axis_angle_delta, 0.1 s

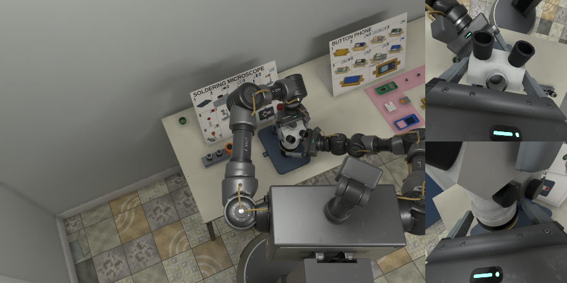R 509 23 125, 24 89 -38, 97 -25 2, 106. L 512 28 228, -30 -12 -94, -38 93 0, 110. Base. Camera -236 277 1704, 43 6 -90, 1 -100 -6

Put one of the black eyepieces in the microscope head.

right position: -0.1 -0.2 0.0
left position: 0.0 0.0 0.2
base: 0.0 0.0 0.0
